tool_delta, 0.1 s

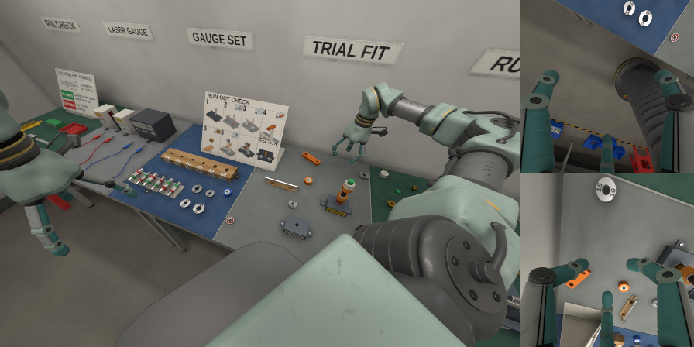R 358 475 551, -2 100 5, -57 3 -82, 63, tips 0 -39 146, 34 20 147, -34 20 147. L -366 324 194, -1 100 0, 83 0 55, 142, tips 0 82 147, 71 -41 147, -71 -41 147. Base. Camera 615, 0 73 68, 100 0 0

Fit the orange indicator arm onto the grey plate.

R501500500500500500499t500499500i500500500m500500500 L499500499500500500500 B505495554
